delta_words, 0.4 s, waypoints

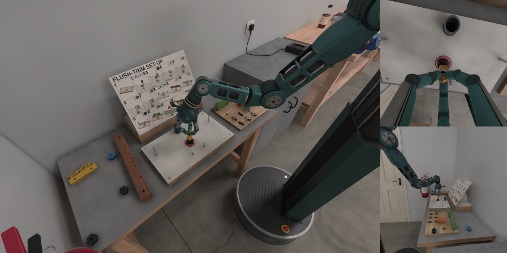R -32 612 553, 1 100 -1, 94 -1 33, 11, tips 0 -14 152, 11 6 152, -13 7 152. Base. Camera 709, -3 72 69, 100 5 0

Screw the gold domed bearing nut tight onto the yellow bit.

R up 2 near 2 cw 5 open 4t500497500i502502500m498501500 B500500500
